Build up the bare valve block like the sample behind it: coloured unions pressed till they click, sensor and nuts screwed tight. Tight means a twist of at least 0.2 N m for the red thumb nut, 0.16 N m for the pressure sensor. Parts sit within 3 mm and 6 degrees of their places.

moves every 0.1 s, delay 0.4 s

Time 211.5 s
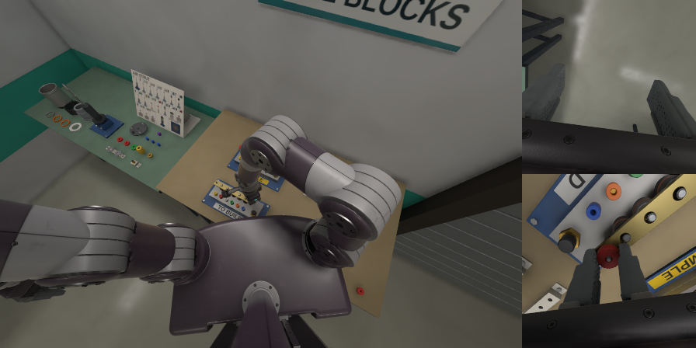C562 R493696319500600501451500587024e513574301 L381643252500600500463500407094e430536256

hold
R500499499
hold
R501499500500500500500
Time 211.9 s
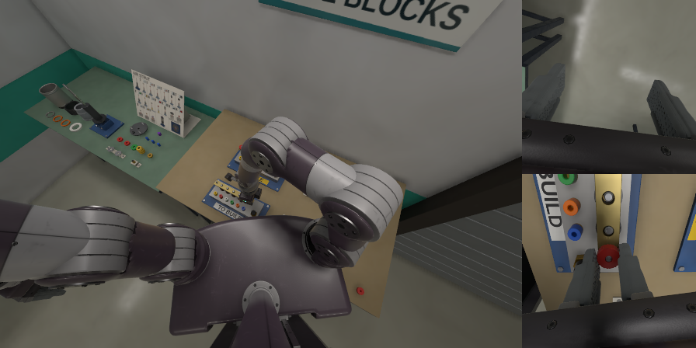C562 R493696319500600501531499595024e513575301 L382643252500600501463500407094e430536256

hold
hold
hold
R500499499500477500510
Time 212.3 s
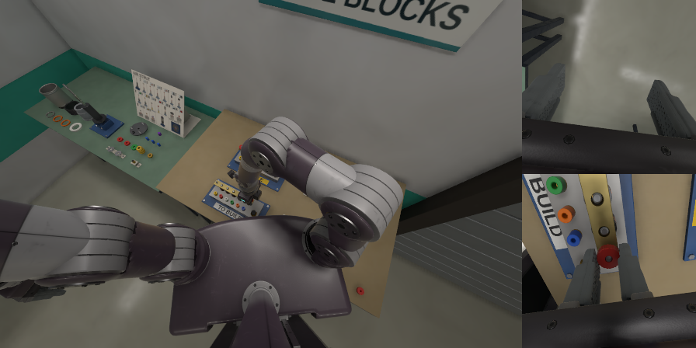C562 R493696319500600501547499588024e513575301 L382643252500600501463500407094e430536256

R500499499500453500509
R500499499500446500500
R501500499499447500500
R501500500499446500500
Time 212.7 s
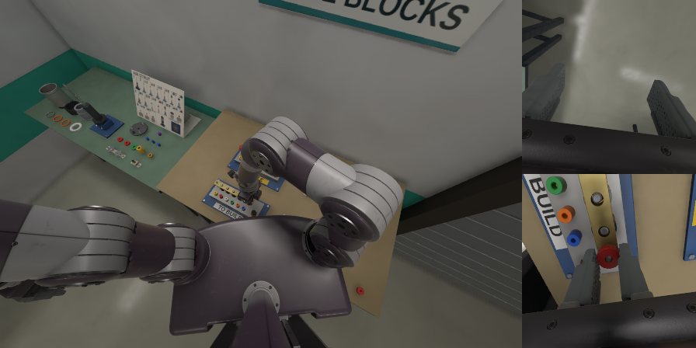C562 R494696319500600501548499588024e514575301 L382643252500600501463501407094e430536257

R501500500500446500500
R501500500500446500500e501501499
R501499500500446500500
R501499500499446500500
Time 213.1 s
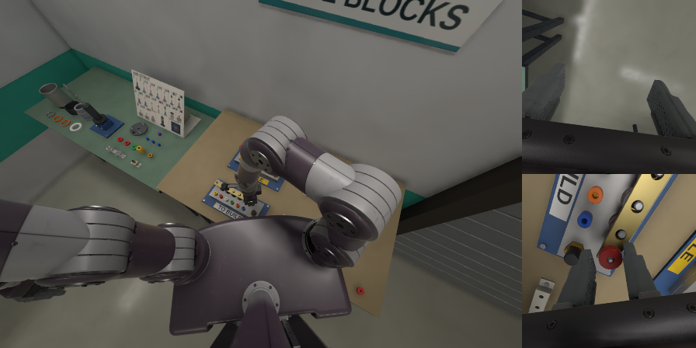C562 R493696319500600501484499599033e513574302 L382643252500600501463501407094e430536257

R501500500499447500500
R501500500500447500500
R501500500500446500500
R501500499500446500500e502501498 Le499499500
